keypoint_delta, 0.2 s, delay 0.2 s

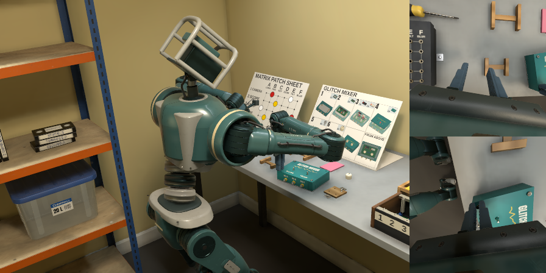R 238 771 1543, -2 100 2, 77 0 64, 8. L 171 714 1749, 43 89 17, 37 0 -93, 40. Base. Camera 828, -3 37 93, 100 9 0

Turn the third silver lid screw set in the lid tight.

R501499500501500523497501477 L500500500500500500500500500 B500500500
